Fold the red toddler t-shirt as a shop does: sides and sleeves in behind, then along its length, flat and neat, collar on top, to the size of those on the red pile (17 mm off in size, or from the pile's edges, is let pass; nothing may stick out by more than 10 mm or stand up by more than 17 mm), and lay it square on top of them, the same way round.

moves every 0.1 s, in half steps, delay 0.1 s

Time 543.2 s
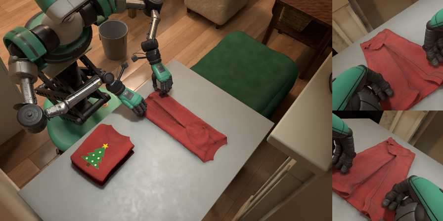C556 R483789453522597509584486447023t515528624i521566625m504566625r487567622l472569609e384748407 L503789477495597478435514575024t515472624i521434625m504434626r487432622l473430609e494753592

Rt500497501 L500506498
hold
Lt500502501
hold
R500508500t501497500 Lt501502501
hold
R502508500t500504500i500495500m500495500r500494500l500495500 L502508498t500496500i500505500m500506500r500506500l500505500
R504506498t500503500 L504506496
R506506495t500503500i500495500m500495500r500494500l500495500 L506506495t500495500i500506500m500506500r500506499l500505500
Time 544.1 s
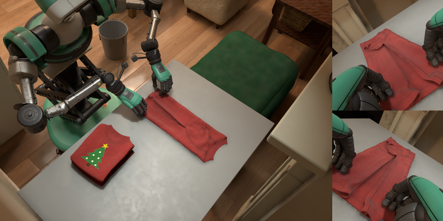C556 R483789453522597509584486447019t515530624i521564625m504564625r487564622l472567609e385748407 L503789477495597478435514575019t515470624i521436626m504436626r487435622l472433609e494753592

R507506493t500503500i500495500m500495500r500494500l500495500 L508506495t500496500i500506500m500506499r500506499l500505500
Ri500495500m500495500r500494500l500495500 L508506495t500497500i500506500m500506499r500506500l500505500
R506506495t499503500i500495500m500496500r500494499l500495500 L508504495t500497500i500506500m500506500l500505500
R505506493t499503500i500494500m500495500r500494499l500494500 L506504495t499496500i500506500m500505500r500505500l500505500
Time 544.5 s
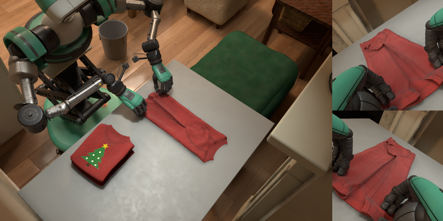C556 R484789452522597509584486447011t516533624i521558626m504559625r487557622l472561609e385748408 L504789476495597478435514575007t516466624i521443626m504443625r487443622l472439609e494754591

R505506493t499504500i500494500m500495500r500494500l500494500 L505506493i500506500m500505500r500506500l500505500
R506506495i500494499m500496500r500495500l500494500 L506506495t499495500i500507499m500506500l500505500
Rt499505500i500493499m500495500r500495500l501494500 Lt500494499i500507498m500506499r500505500l500505500
R502508498t499501500i500493499m500495500l501495500 Lt500497499i500504499m500502499r500505500l501506500
